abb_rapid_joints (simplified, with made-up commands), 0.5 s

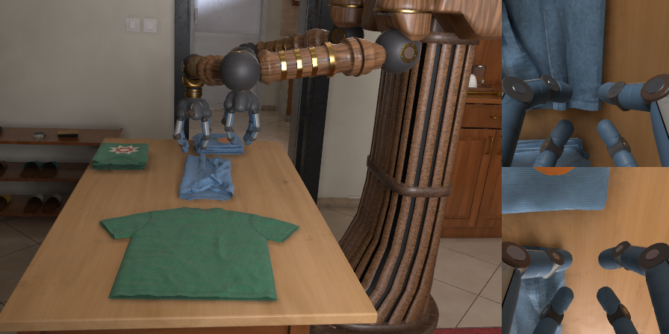R joints 47 76 -95 134 76 -97 -49, 473 -125 86, 0 -1 -100, -73 69 0, 47, tips 0 -34 179, 34 0 179, 0 33 179, -34 0 179. L joints 12 82 -96 90 82 -84 -60, 642 -111 57, 0 0 -100, 75 66 0, 48, tips 0 34 179, 33 0 179, 0 -34 179, -33 0 179. Torso joints 249. Base. Camera 661 1616 584, -13 -94 -33, -99 11 5
T_ROB_R: MoveAbsJ [46.6,75.6,-95.4,133.8,75.6,-96.7,-49.4], v10, fine, tool0;
T_ROB_R: g_MoveTo 47.5;
T_ROB_R: Set_thumb [0.0,-33.6,179.0];
T_ROB_R: Set_index [33.8,-0.2,178.7];
T_ROB_R: Set_middle [-0.1,33.5,178.7];
T_ROB_R: Set_ring [-34.0,0.0,179.0];
T_ROB_L: MoveAbsJ [11.7,82.4,-95.6,90.3,82.2,-84.2,-59.5], v10, fine, tool0;
T_ROB_L: g_MoveTo 48.0;
T_ROB_L: Set_thumb [0.0,33.8,178.7];
T_ROB_L: Set_index [33.3,-0.2,179.0];
T_ROB_L: Set_middle [0.1,-33.8,179.0];
T_ROB_L: Set_ring [-33.4,0.2,178.9];
Set_torso [248.7];
Set_base [0.0,0.0,0.0];

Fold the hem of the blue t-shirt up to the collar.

T_ROB_R: MoveAbsJ [45.1,74.5,-96.0,132.7,74.2,-96.4,-46.6], v40, fine, tool0;
T_ROB_R: g_MoveTo 47.9;
T_ROB_R: Set_thumb [0.0,-34.2,179.0];
T_ROB_R: Set_index [33.9,-0.2,178.7];
T_ROB_R: Set_middle [-0.1,32.7,178.7];
T_ROB_R: Set_ring [-34.2,0.0,178.9];
T_ROB_L: MoveAbsJ [10.8,81.6,-97.1,89.1,81.4,-82.4,-59.6], v50, fine, tool0;
T_ROB_L: Set_thumb [0.0,33.4,178.7];
T_ROB_L: Set_index [33.4,-0.2,179.0];
T_ROB_L: Set_middle [0.1,-33.9,179.0];
T_ROB_L: Set_ring [-32.7,0.3,178.8];
Set_base [0.0,0.1,0.0];
